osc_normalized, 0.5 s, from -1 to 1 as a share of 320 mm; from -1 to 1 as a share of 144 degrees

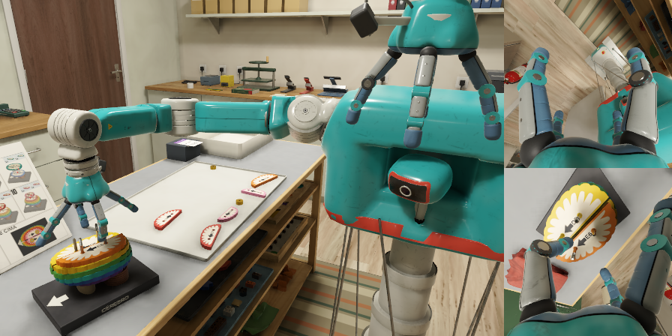R 430 -588 173, -1 0 -100, 28 96 0, 60, tips 0 -36 123, 96 0 109, 0 37 123, -96 0 108. L 418 -18 457, 0 0 -100, 0 -100 0, 126, tips 0 73 123, 73 0 123, 0 -73 123, -73 0 123. Base. Camera 865 -6 550, -84 -42 -35, -45 89 1

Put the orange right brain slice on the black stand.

[0.001, 0.001, 0.037, 0.000, -0.002, 0.000, 0.05, 0.000, 0.000, 0.000, 0.000, 0.000, 0.000, 0.000, 0.000, 0.000, 0.000, 0.000, 0.000, 0.000, 0.000, 0.000, 0.000, 0.000, 0.000, -1.00, 0.000, 0.000, 0.000, 0.000, 0.000, 0.000, 0.000, 0.000, 0.000, 0.000, 0.000, 0.000, 0.000, 0.000, 0.000]
